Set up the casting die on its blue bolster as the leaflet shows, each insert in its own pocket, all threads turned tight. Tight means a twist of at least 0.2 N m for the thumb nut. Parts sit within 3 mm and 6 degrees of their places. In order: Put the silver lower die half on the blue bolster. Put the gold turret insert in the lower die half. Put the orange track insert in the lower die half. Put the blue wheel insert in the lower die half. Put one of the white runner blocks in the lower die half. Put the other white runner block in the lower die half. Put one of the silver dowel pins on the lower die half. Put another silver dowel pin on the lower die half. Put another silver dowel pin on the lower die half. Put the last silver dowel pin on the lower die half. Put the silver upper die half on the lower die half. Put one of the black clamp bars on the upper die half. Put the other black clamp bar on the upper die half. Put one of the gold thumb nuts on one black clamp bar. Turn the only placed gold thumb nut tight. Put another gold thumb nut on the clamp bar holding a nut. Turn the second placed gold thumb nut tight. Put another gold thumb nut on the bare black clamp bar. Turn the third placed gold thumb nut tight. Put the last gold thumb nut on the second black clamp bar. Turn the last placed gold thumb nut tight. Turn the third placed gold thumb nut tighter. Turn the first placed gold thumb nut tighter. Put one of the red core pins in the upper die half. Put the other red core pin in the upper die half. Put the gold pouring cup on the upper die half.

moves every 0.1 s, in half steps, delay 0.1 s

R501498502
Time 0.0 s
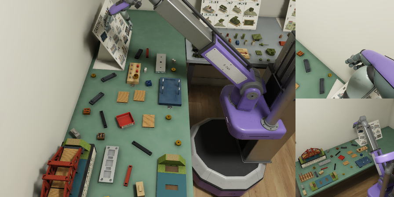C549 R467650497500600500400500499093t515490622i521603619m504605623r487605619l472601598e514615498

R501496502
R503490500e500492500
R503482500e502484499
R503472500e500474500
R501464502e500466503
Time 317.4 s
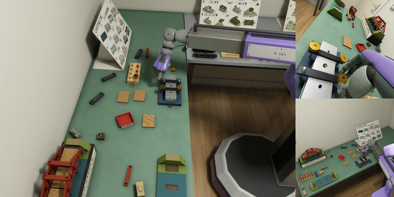C549 R524721487501600501459501409016t514532621i524564622m505563622r492530573l483531564e557666502

R504498499501622502500r500499496l500499496
R504498499502620503500r500499496l500500497
R503496498502616503500
R502496499502610503500r500500496
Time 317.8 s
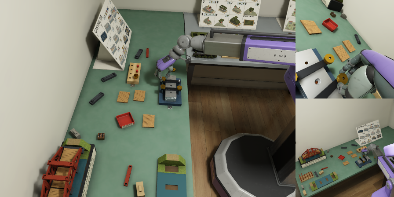C549 R525721487502600499402502478016t514532621i524564622m505563622r492529568l483530559e573665488

R502498499504606502500
R502498499504606502500
R500498500503608500500r500500497l500501499
R500496500503614500500
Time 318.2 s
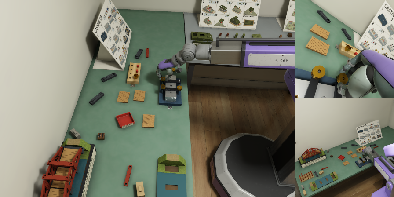C549 R525721487501600499413501549016t514532621i524564622m505563622r492529566l483530557e574665471

R500496500503620500500
R500496500504622499500
R498498501503622498500
R498498501502624499500
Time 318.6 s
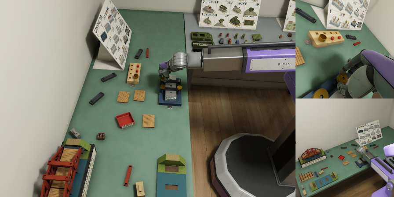C549 R525721487500600499462501593016t514532621i524564622m505563622r492529564l483531556e561665458

R498496501502624499500
R500496503502622499500
R500496503500622497500
R502496503500622497500
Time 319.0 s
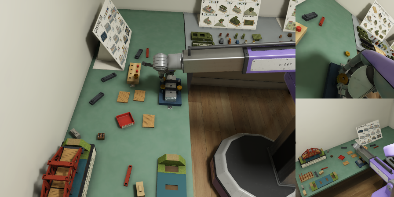C549 R524721487499600500551501586016t513532621i524563622m505563622r492529564l483531556e538666458

R504496505500602497500
R505496504500558497500
R504496502499522498500
R504496502t505519493l501500501
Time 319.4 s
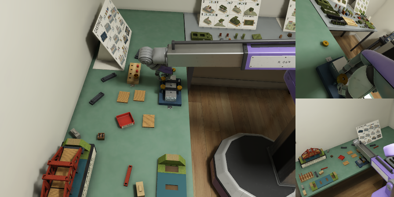C549 R524721487500600501592500539016t513531621i524563622m505563622r492529564l483531556e525666469

hold
Rt504515495i498493498m500493497
R504496502500496500500t501506498i499497499m500497499
R504496502500492500500t499500500i500501500m500501500r499500500l499500500
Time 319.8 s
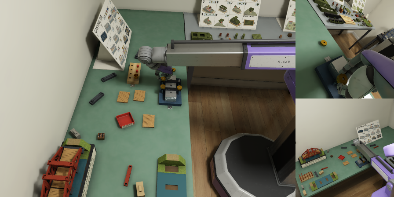C549 R524721487500600500594500535016t514531621i524563622m505562622r492529564l483531556e524666469

R504496502500490500500t499500500r499500500
R501498502499484498500t500500499i500501500m500501500r500500499
R500498500500454500500t500500499i500501500m500501500r501500500l501500500
R499500498500418500500t500499499i500503500m500503500l501500500
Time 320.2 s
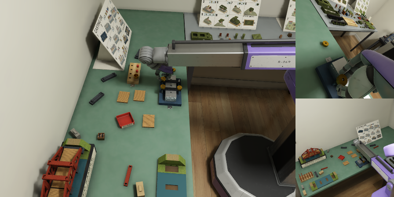C549 R525720487500600500591500541021t513528622i524564622m505564622r492529564l482531556e525666468

R500498497500394500500t500497500i500503500m500504500
R502498499500386500500i500502500
R503496500501384502500i500501500m500503500r499500503l500501504
R504496505501390502500t501499501i500502501m501502500r499501509l500500506
